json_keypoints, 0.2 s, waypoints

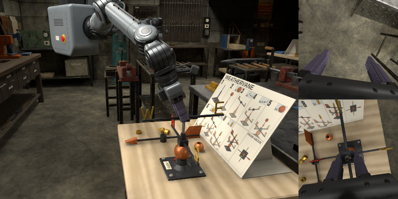R -69 -915 199, 34 -20 -92, -51 -86 0, 29. L 662 -28 295, 3 -7 -100, -42 -91 5, 94. Base. Camera -629 -1384 480, 63 71 -30, 75 -66 1
{"right": {"points": [-110.3, -890.6, 308.6, -56.4, -893.8, 198.6, -81.8, -936.1, 198.5]}, "left": {"points": [658.8, -19.8, 414.6, 638.0, -79.7, 297.9, 685.9, 23.6, 292.0]}, "base": [0.0, 0.0, 0.000]}

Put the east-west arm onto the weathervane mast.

{"right": {"points": [-110.8, -891.0, 280.6, -64.5, -906.9, 170.5, -75.0, -924.4, 170.6]}, "left": {"points": [658.9, -20.1, 414.7, 638.2, -80.0, 298.0, 686.0, 23.3, 292.1]}, "base": [-0.1, -0.1, 0.000]}
